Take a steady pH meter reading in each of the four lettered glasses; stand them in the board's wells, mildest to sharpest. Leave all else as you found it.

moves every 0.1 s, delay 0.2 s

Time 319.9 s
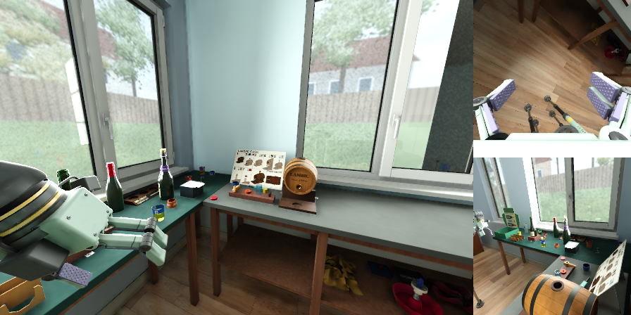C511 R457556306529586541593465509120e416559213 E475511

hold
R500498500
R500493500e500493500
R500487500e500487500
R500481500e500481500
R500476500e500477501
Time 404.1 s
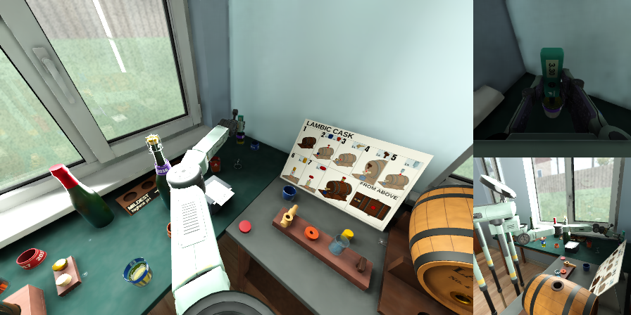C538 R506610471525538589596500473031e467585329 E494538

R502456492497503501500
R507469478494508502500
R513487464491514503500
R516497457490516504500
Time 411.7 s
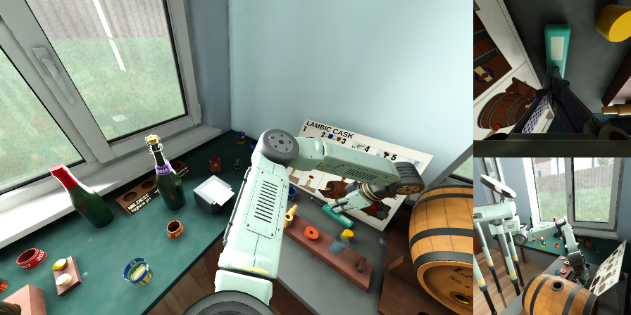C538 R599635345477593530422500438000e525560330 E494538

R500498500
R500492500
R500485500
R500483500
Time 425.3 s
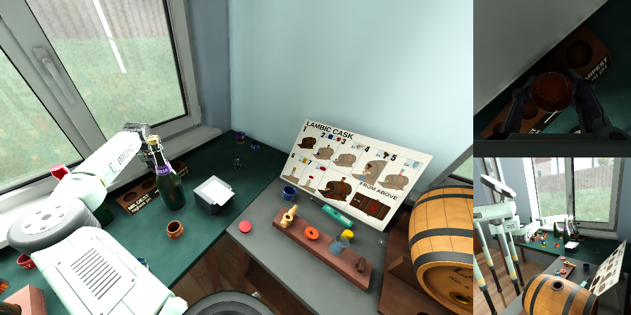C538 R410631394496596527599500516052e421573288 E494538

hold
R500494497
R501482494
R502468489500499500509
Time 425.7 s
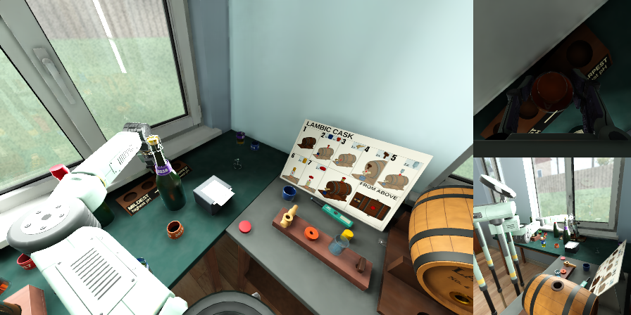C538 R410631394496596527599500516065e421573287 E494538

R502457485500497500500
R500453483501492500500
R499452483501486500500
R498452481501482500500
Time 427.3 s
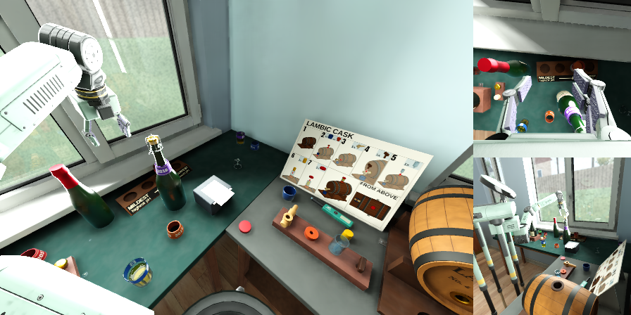C538 R402562355469593521554499584073e420542258 E494538

R515521457500481502500
R520526460500481502500
R524529463500481501500
R526530466500481501500
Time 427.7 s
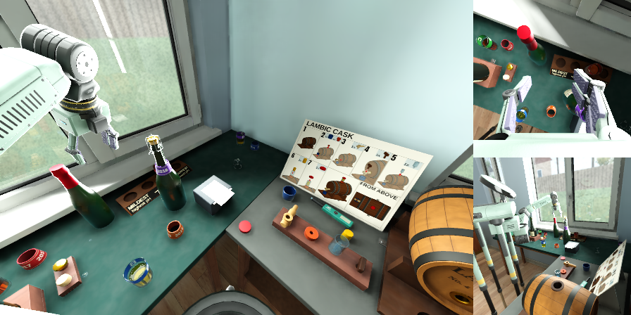C538 R407568336461591512528499596073e418545244 E494538

R527532468499481501500
R528532469499482501500
R529532470499482501500
R530533470499481501500
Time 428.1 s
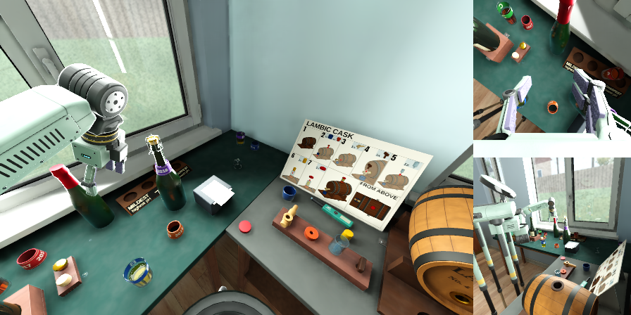C538 R417580322456590501500499600073e418546237 E494538

R530533471499481501500
R530535470499481501500
R528534471499481501500
R525535472498481501500e498503505
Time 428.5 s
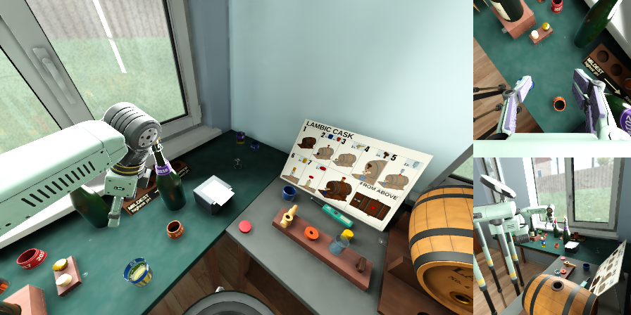C538 R428592311455589490477499597073e418545235 E494538

R521536474498482501500
R514535478499484501500
R505530484499487501500
R500521490499491500500
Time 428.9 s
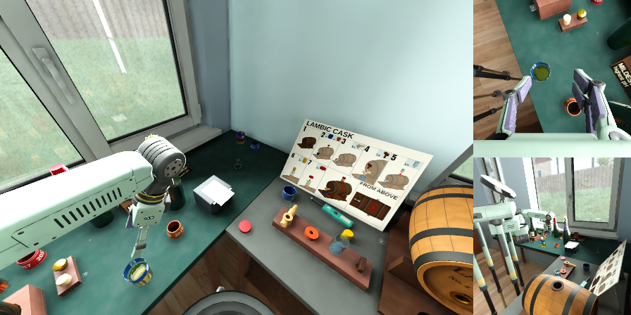C538 R439607299457587477451499587073e418546236 E494538

hold
R500502499
hold
hold
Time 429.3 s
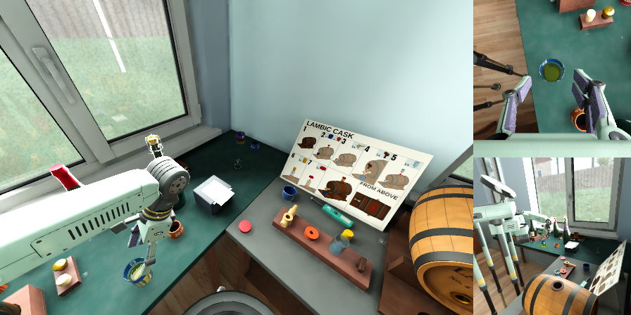C538 R440616294460586470440500580074e417547237 E494538

R495511496
R491522492
R488531490
R487532490
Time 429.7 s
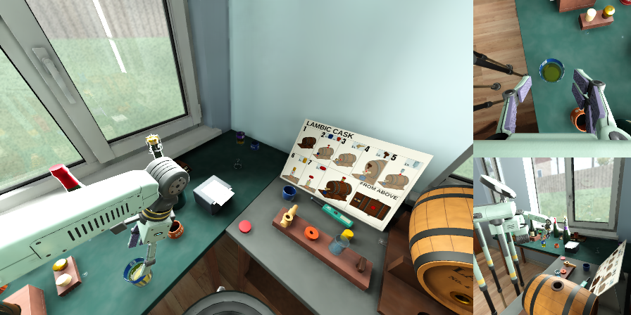C538 R438619293460586470440500580073e416550235 E494538

R489528491e495518488
R491522493e497514492
R496512496
hold
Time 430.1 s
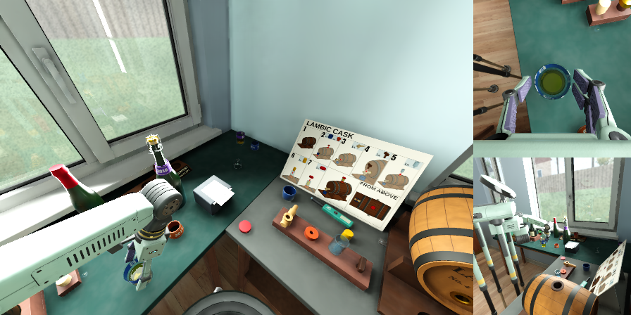C538 R434631289460587470440500580074e415556231 E494538

hold
R500499501500500500476
hold
R500500500
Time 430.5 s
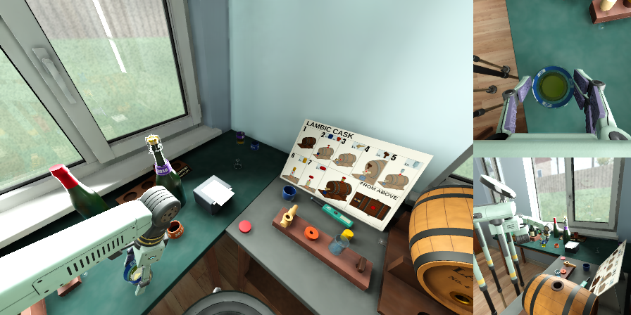C538 R433633288460587470440500580073e415557231 E494538

hold
hold
hold
hold
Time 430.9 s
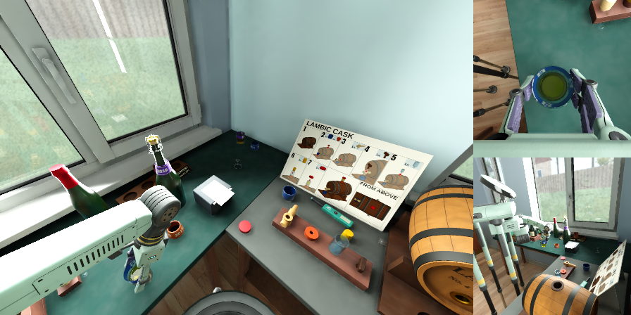C538 R433633288460586470440500580053e415557231 E494538

hold
R500489500500500500495
R500476501
R497465505500503500500
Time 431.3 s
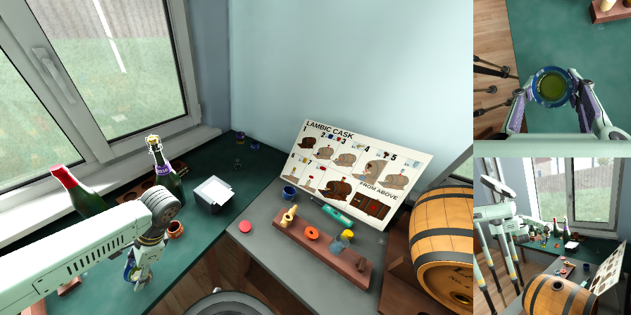C538 R433633288460586470440500580052e415557231 E494538

R493460511500507500500
R487461521500511500500
R482468531500514500500
R478473537500516501500
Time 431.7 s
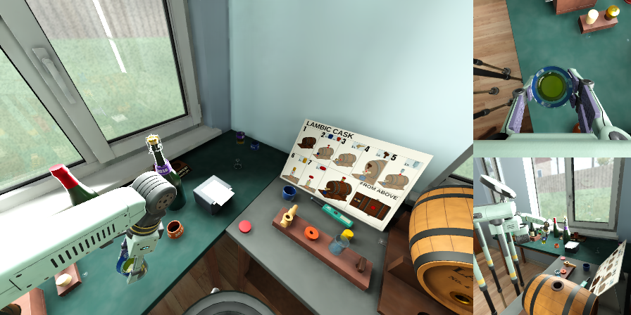C538 R432620291459587472444500583052e418550228 E494538

R476476539500516501500
R475478540500516500500e497500515
R475479540501516500500
R476482538501515501500
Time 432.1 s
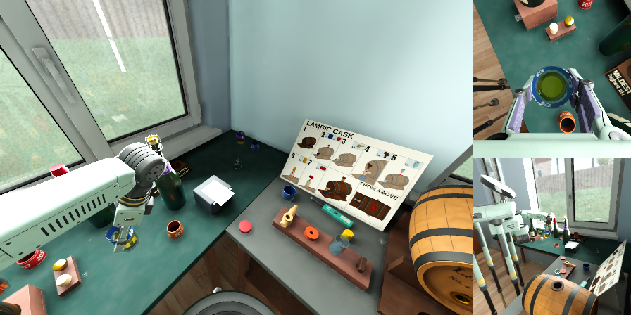C538 R423608305454587481463500593052e418546233 E494538

R478485534501514501500
R481489529501512501500
R485491523501509501500
R492496513500505500500
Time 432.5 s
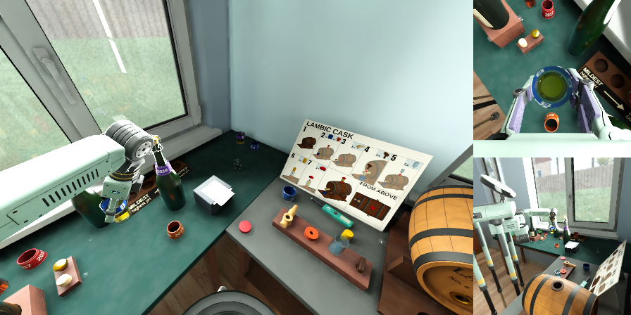C538 R413600321451587492484500599052e417547239 E494538

R497499505500502500500
hold
R500500499
hold
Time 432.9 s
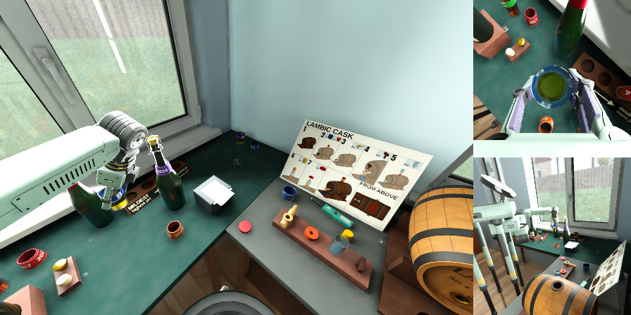C538 R409598327450587496493500600052e417547242 E494538

hold
R495497509500503500500
R488494520500507500500
R481492530500511500500
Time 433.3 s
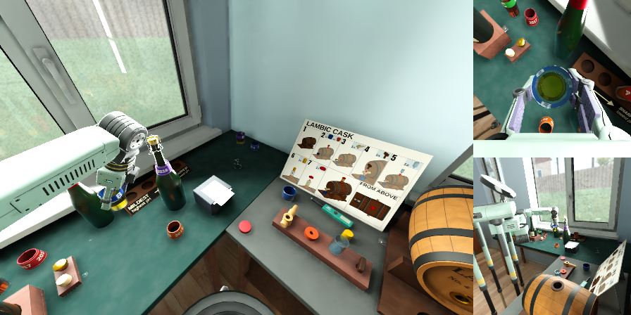C538 R409598327450587497493500600052e417547241 E494538

R477492536500514500500
R473495542501516500500
R472503544501517501500
R473516541501518501500
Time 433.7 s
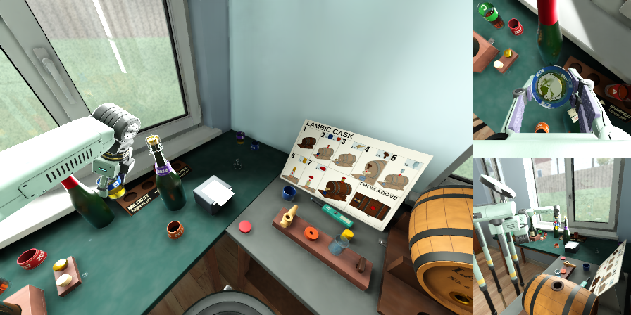C538 R401595338451587503507500600052e417548248 E494538

R476529537501518501500
R483541526501518501500
R490546516501517501500
R495545508501513500500
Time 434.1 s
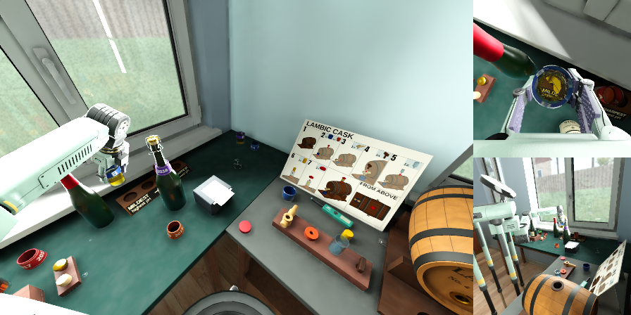C538 R390601355453587515531500595052e415555256 E494538

R499542503500510500500
R501536501500506500500
R501528500
R500521500
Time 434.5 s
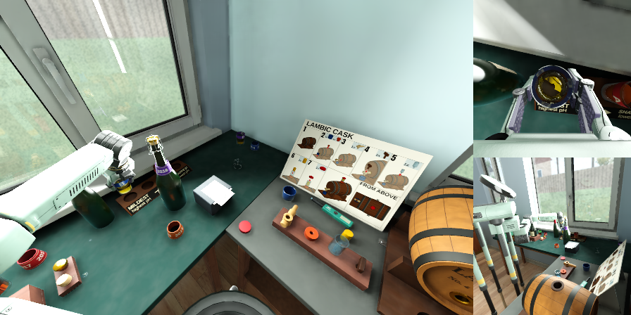C538 R387622360457587525550500586052e412568254 E494538

R500515500
R501508500
hold
hold
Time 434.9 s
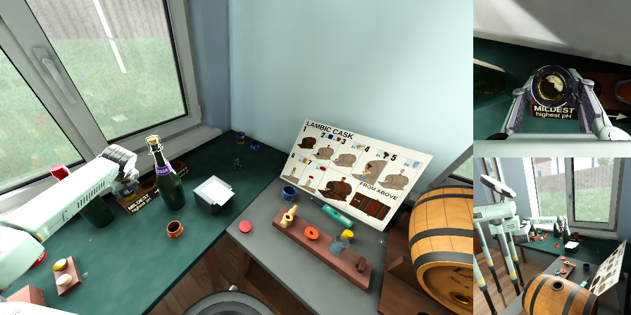C538 R387630360457587525551500586052e411571254 E494538

hold
R500501500500500500515
hold
hold
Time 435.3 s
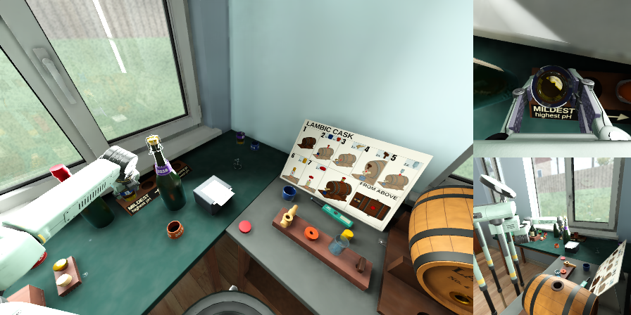C538 R387630360457587526551500586052e411571254 E494538

hold
hold
hold
R501497500
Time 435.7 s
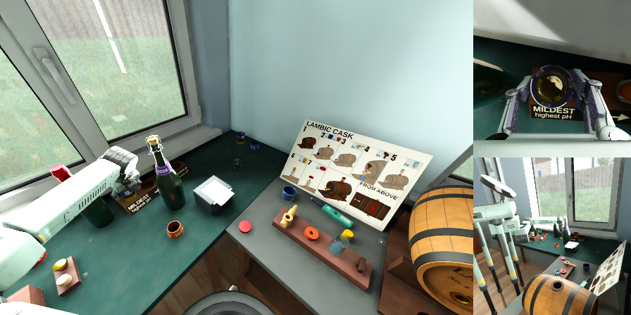C538 R387631360457587526551500586068e411571254 E494538

R504487498
R508474496500500500506
R511461493500501500500
R513453493500502500500
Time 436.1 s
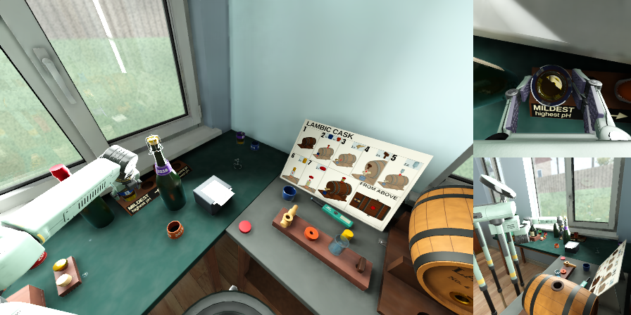C538 R389627360457587526551500586068e411568253 E494538

R511449500501504501500
R509446508501506502500
R506447516501507502500
R505449523501508502500
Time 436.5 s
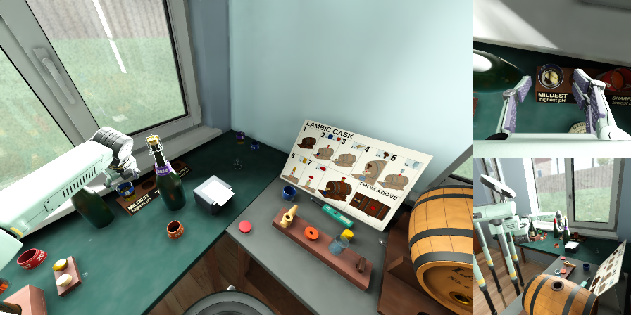C538 R393610358457586528554499584074e413561251 E494538

R505451527501508502500
R506453530502508502500
R508459536502508502500
R510467541502508502500
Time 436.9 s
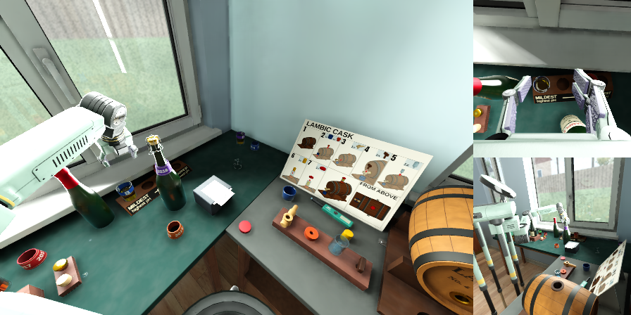C538 R396588367458584534563500578074e416552257 E494538

R509483545502508502500
R506498545502507502500
R501511538502506502500
R499515529502505502500
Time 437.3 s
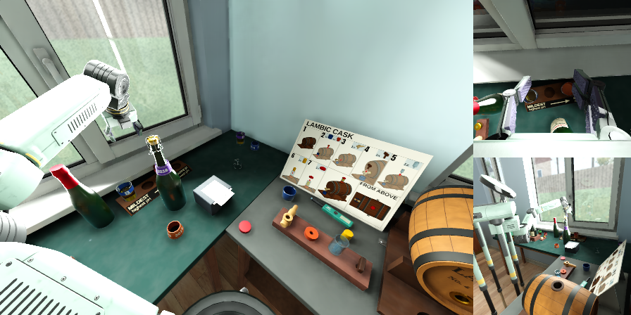C538 R399574383461583540572500570074e421548271 E494538

R498511515
R499505505
hold
hold
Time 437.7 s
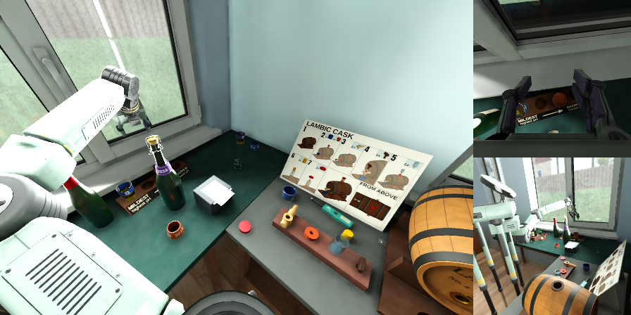C538 R399578396462581544576500565074e423551281 E494538

hold
B500500499
B503502491
B509506476
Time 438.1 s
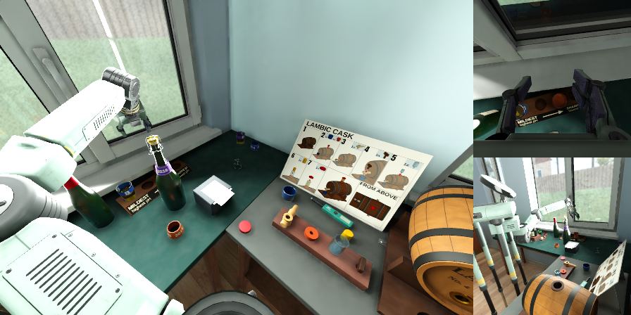C538 R399579396462581545576500565074e423551281 E494538

B516509459
B520512445
B523513436
B524513435
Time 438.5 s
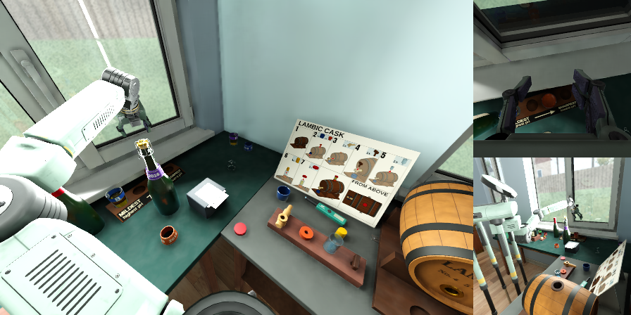C538 R399579396462581545576500565074e423552281 E494538

B523513439
B520512447
B514508460
B508504477
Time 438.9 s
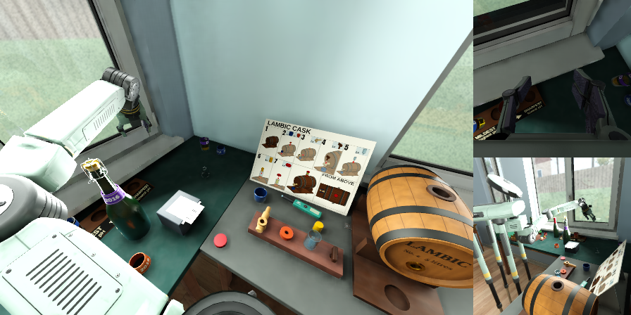C538 R399579396462581545576500565074e423551281 E494538

hold
hold
hold
hold
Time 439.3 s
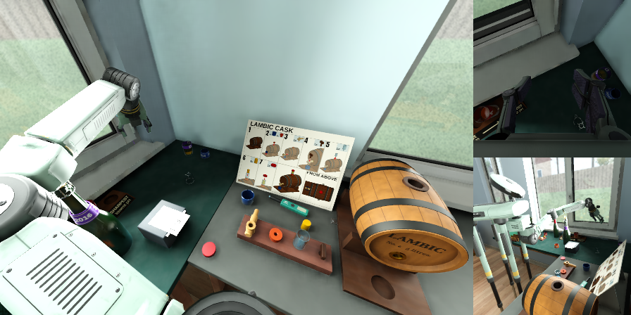C538 R399579396462581545576500565074e423551281 E494538

hold
hold
hold
R508501509
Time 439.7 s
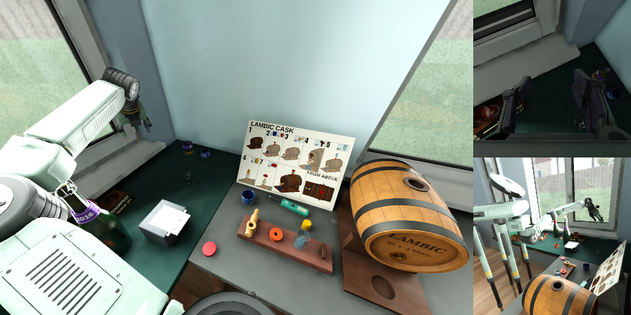C538 R399579396462581545576500565074e423551281 E494538

R517504520500501500500
R525511531501502501500
R527517537501503501500
R528521542501503501500
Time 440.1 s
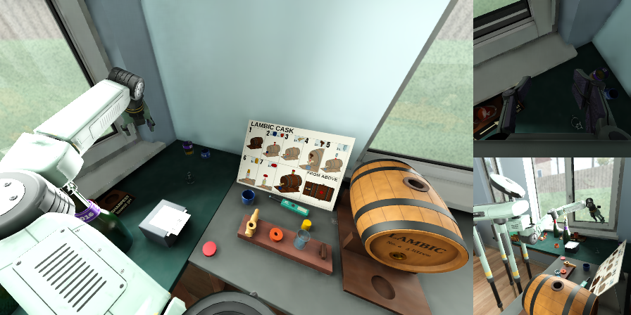C538 R404580401462581545577500564074e426552287 E494538

R529523544502503501500
R529524544502503502500
R529525541502503502500
R531528536502503501500
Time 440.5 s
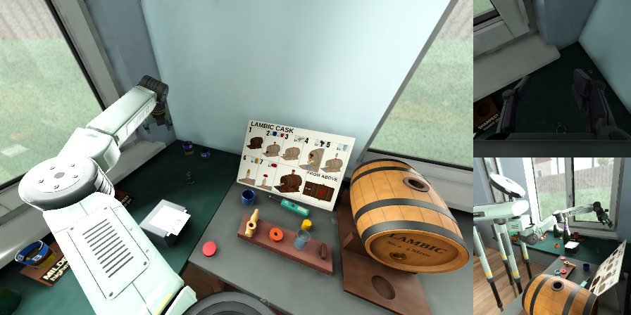C538 R414588416463580548579500561074e432556299 E494538

R533533531502503501500
R530536523502503501500
R526540516502503501500
R515536512502503501500
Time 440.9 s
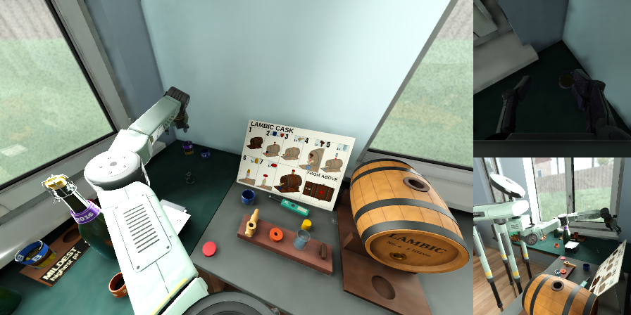C538 R427599432464578551581500558074e442563311 E494538

R505530509
R501517505
R500506502
hold
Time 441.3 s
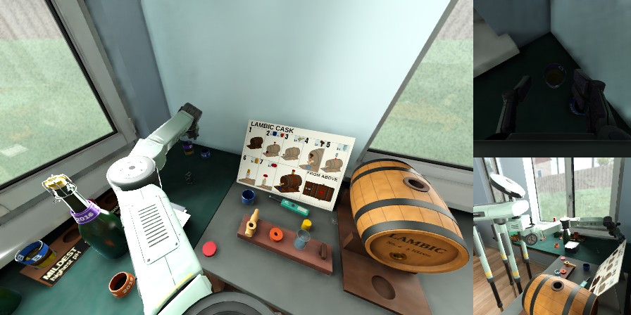C538 R434614438464577554583500555074e444570315 E494538

hold
R497511506
R494522513
R492531517
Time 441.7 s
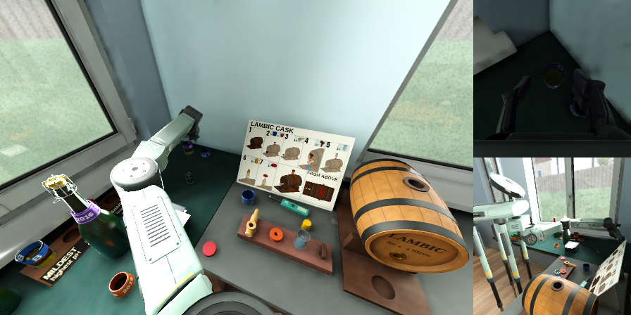C538 R434616438464577554584500555074e445571316 E494538

R492533517
R493529513
R494523509
R496512505
